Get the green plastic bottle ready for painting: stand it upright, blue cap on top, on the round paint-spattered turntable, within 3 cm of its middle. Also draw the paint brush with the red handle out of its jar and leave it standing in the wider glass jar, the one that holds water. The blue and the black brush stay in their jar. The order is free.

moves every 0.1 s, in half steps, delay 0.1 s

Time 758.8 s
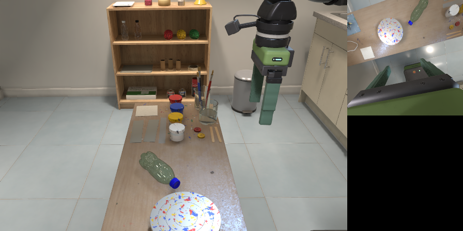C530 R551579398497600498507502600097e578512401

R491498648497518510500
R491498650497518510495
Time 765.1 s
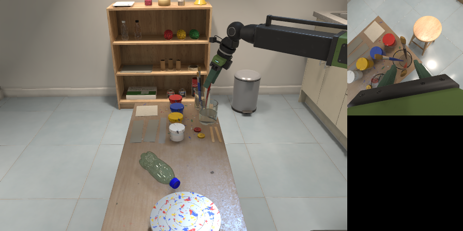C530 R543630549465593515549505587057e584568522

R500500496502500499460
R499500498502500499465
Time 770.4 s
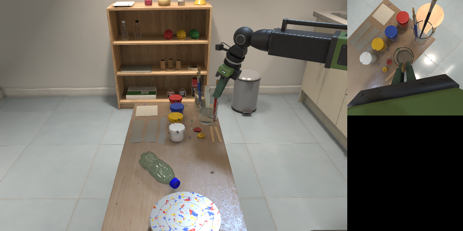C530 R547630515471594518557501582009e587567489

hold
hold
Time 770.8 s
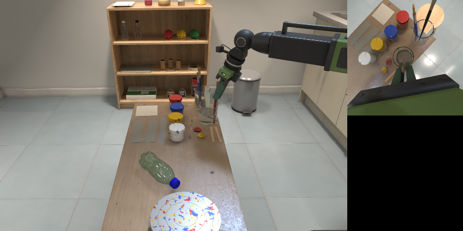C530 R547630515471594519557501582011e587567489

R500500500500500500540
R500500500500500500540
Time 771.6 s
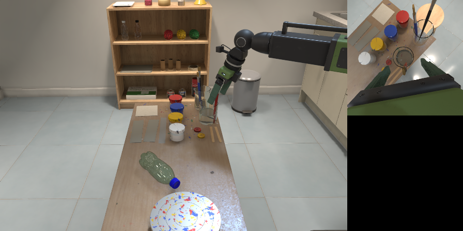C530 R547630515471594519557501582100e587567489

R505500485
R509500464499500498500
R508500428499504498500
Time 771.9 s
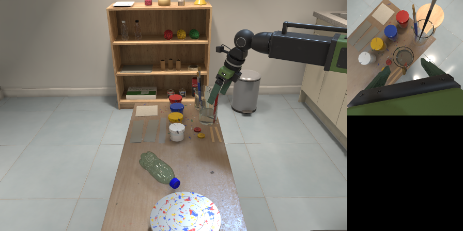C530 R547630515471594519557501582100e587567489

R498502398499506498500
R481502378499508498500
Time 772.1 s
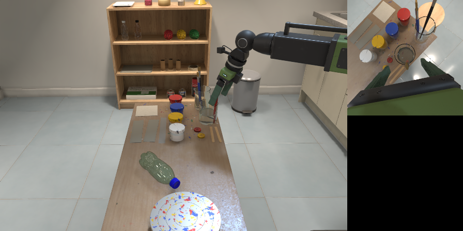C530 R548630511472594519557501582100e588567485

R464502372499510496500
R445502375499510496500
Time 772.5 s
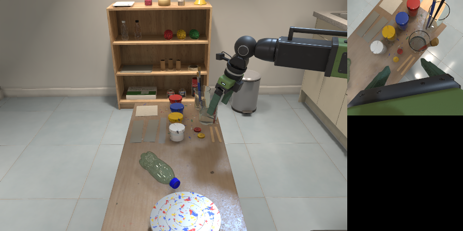C530 R543630491474594520561500579100e583567468

R422500387500510500500
R417500391502510499500
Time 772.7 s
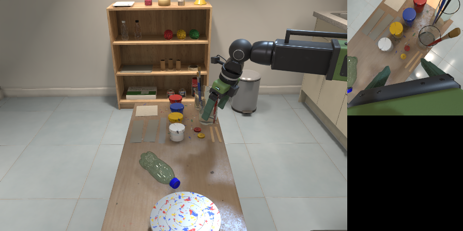C530 R538630482475595521563500577100e578567459

R412500393503510501500
R408498395503510501500
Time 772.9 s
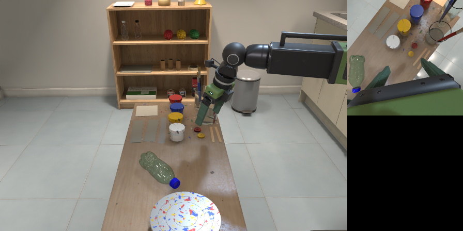C530 R531630473476595522566499575100e571567451

R407498397501510504500
R405496398501510504500
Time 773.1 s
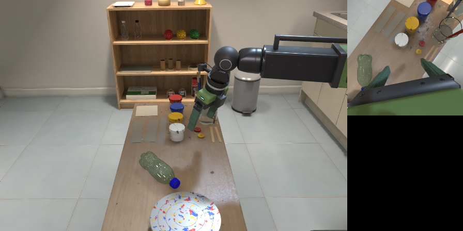C530 R522630463477594524568498573100e561567440

R404496401501512504500
R402496401501512504500
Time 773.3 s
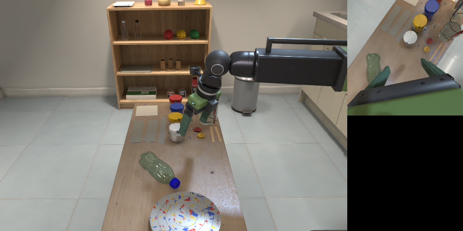C530 R515630455476594525571499571100e554567432

R403496403502512506500
R405496409502512506500
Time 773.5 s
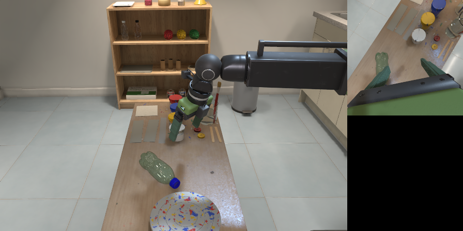C530 R507630447477594527573499568100e546567425

R412496415502512506500
R424496429502510506500
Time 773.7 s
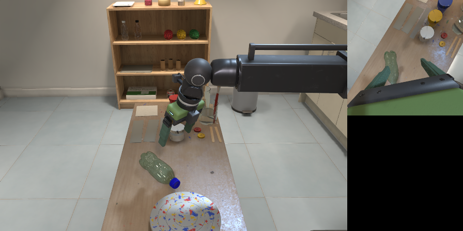C530 R501629442476593528575499566100e542567421

R438496443501508504500
R462498466
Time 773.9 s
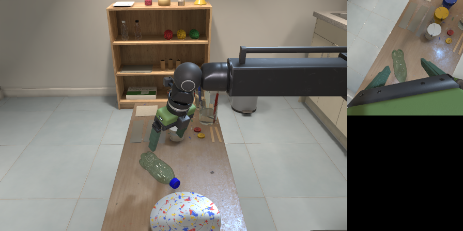C530 R495629435476593529577500564100e536567415

hold
R493500494
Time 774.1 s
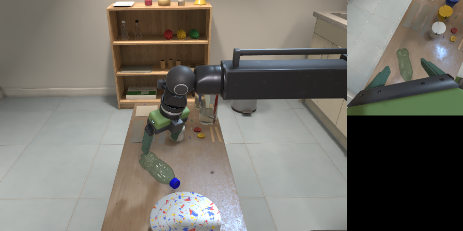C530 R490629431476592530578500562100e531567411

hold
hold
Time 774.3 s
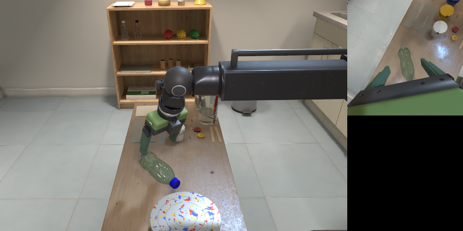C530 R490629431476592530578500562100e531567411

R500504500
R500514500e502514499
R500530500e502532499
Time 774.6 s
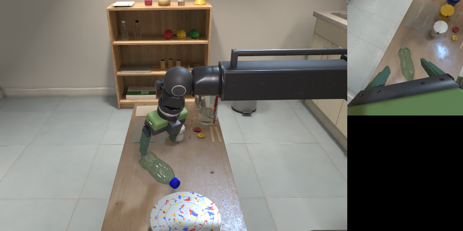C530 R490629431476592530578500562100e531567411

R500548500e498544501
R500564500e495556504
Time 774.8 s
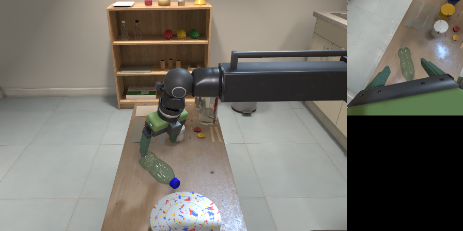C530 R490630431476592530578500562100e531569411

R500572500e496560506
R500572500e495562504
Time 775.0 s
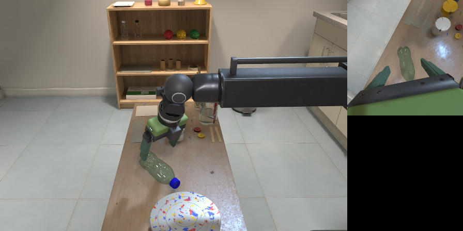C530 R490635431476592530578500562100e531573411

R500570500503500501500e497562503
R500570500e498562501
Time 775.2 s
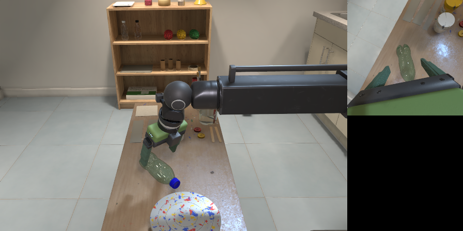C530 R490640431477593529578500562100e531578411

R500570500e498560501
R500570500e498560501
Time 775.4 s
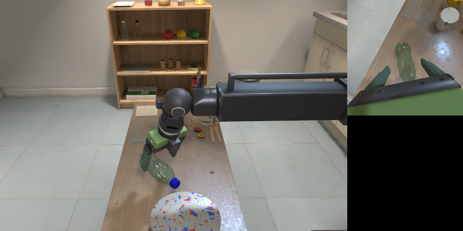C530 R490645431477593529578500562100e531583411

R500564500e502560499
R500552500e505556496
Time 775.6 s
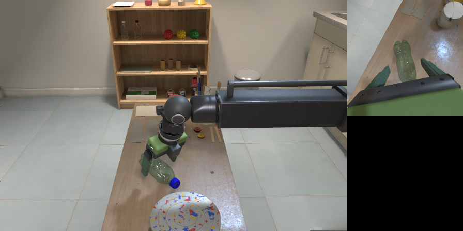C530 R490651431477593529578500562100e531590411

R500534500e505538496
hold
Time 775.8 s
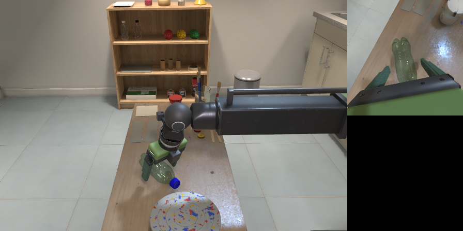C530 R490655431476593530578500562100e531593411

hold
hold
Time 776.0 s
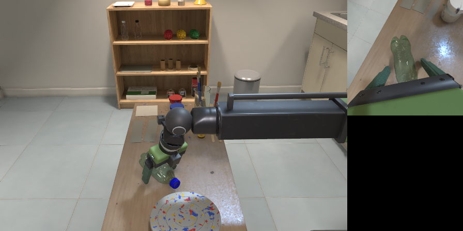C530 R490657431476592530578500562100e531595410

hold
R500500500500500500460
R500500500500500500460
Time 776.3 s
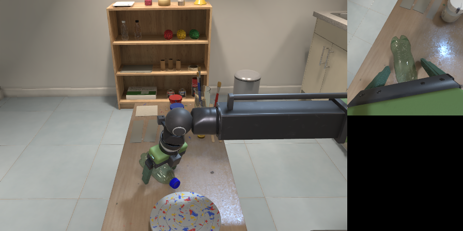C530 R490657431476592530578500562100e531595410

R500500500500500500460
R500500500500500500471
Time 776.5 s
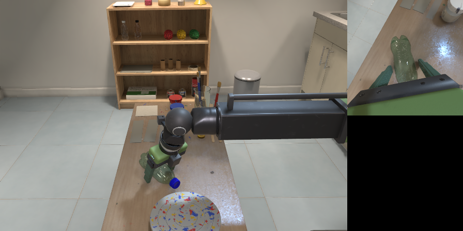C530 R490657431476592530578500562077e531595410

hold
hold
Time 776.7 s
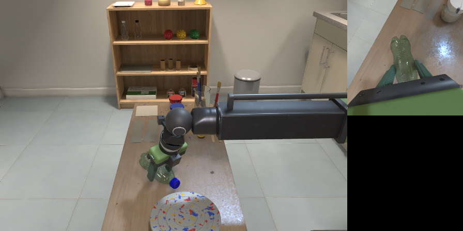C530 R490657431476592530578500562059e531595410

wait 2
R500496500
R500484500e500484500
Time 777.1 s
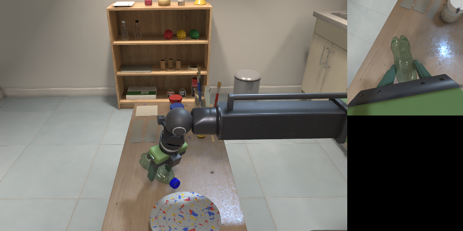C530 R490657431476592530578500562058e531595410

R500466500e500466500
R500448500e502452499
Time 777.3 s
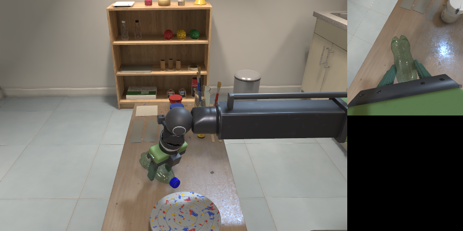C530 R490655431476592530578500562058e531593410

R500438500e502442499
R500440500e500440500
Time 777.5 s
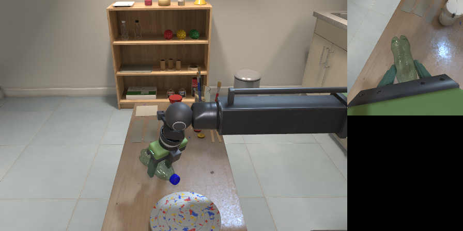C530 R490652431476592530578500562058e531591410

R500452500e501452502
hold
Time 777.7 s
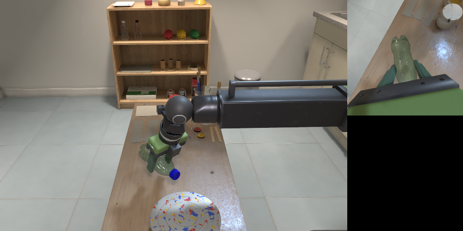C530 R490647431476592531578500562058e531586410

hold
hold
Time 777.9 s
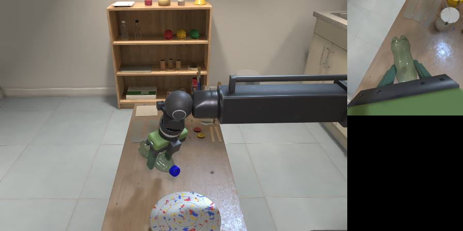C530 R490644431476592530578500562058e531583410

hold
R501502491493500503500
R503506481483502505500
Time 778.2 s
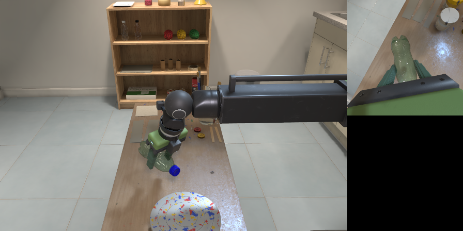C530 R490644431476592530578500562058e531583410

R507510469470504510500
R510510459460506512500
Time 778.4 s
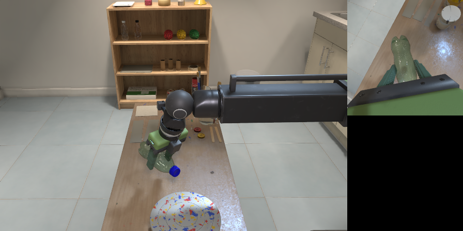C530 R490645429475593526579504562058e533583412

R511506452454508514500
R511500448452510515500
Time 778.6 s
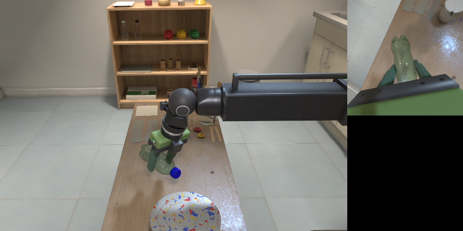C530 R491646426472595516579514559058e536583415

R511494446451512513500
R511486446451512513500
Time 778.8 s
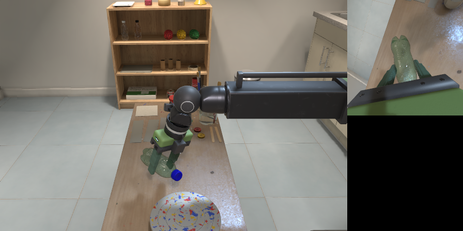C530 R492646423469595507580522556058e538583417

R511480446451514513500
R511476448451514511500
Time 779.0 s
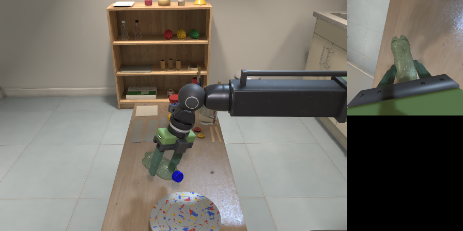C530 R493645417465593493581534548058e542583421

R513470447452516509500
R513466447451516507500
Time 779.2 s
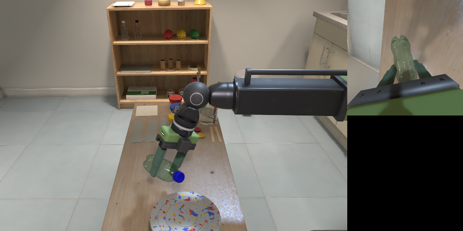C530 R494643413461591482582543539058e545583424

R514462445450518505500
R512458445451518502500
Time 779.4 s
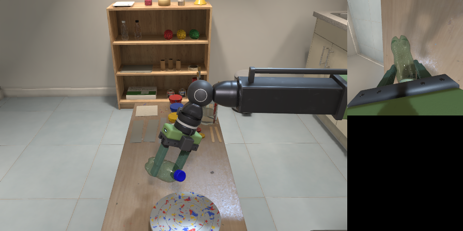C530 R495641409459587472582549529058e548583426

R513456447451518500500
R513454447452516498500
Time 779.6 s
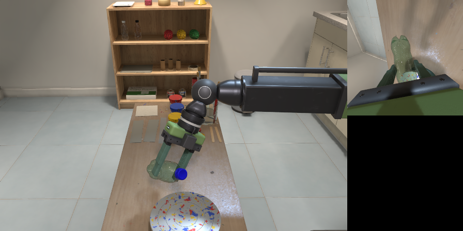C530 R496638406457583465583552521058e550583426

R515452446451516496500
R516450444450516494500
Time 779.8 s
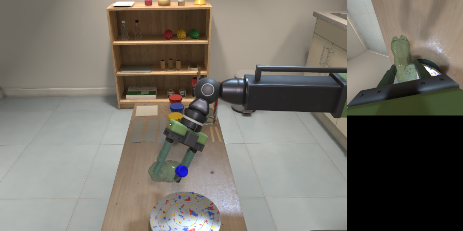C530 R497635401455578457584553510058e552582428

R516450444451516492500
R516448444451514490500
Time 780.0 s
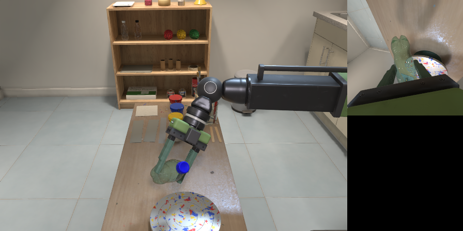C530 R498630396454571447585552496058e555582429

R517448446451512485500
R519448445452512483500
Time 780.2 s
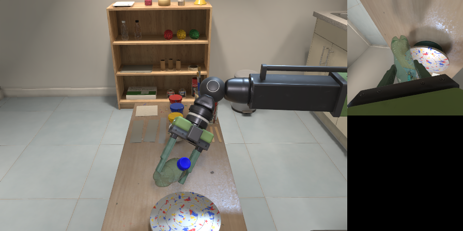C530 R500626391454565440586548486058e556583429

R519448445453510480500
R521448444454508477500
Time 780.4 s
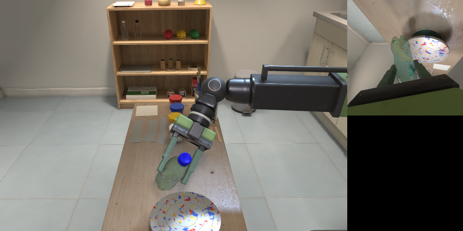C530 R501623388455561435588543479058e556583429

R520450447455506475500
R520450447456504472500
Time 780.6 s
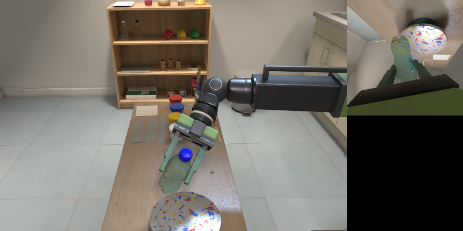C530 R503618383457553427590533470058e557583428

R518454449460502471500
R517458452464498469500
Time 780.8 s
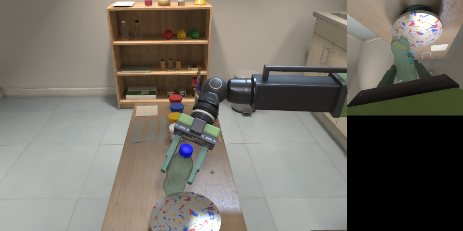C530 R504616380459549423591525467058e556583428

R517466461470498473500
R513472469478498479500
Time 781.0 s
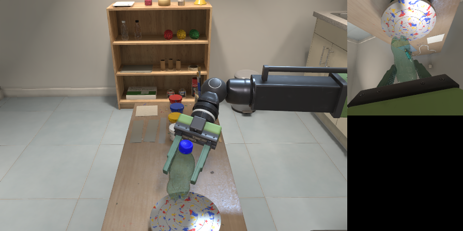C530 R506612375464543417593511465058e555583427

R510482481486498486500
hold
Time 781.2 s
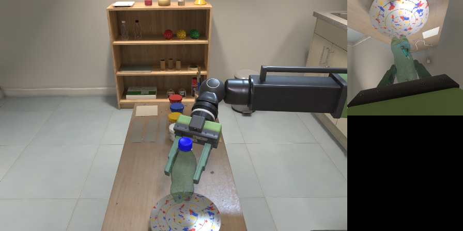C530 R507610373466541415593504465058e554583427

hold
hold
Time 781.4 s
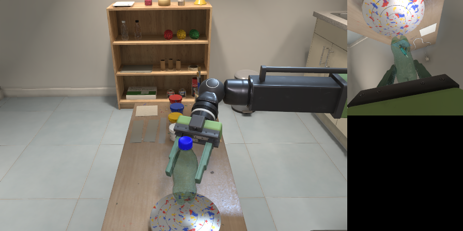C530 R507609372468539414594501465058e554583427

hold
hold
R500510500e500508500
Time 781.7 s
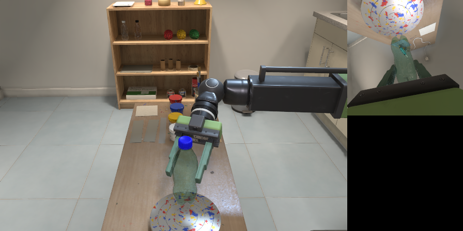C530 R507609372468539414594500465058e554583427

R500526500e500526500
R500546500e499542498
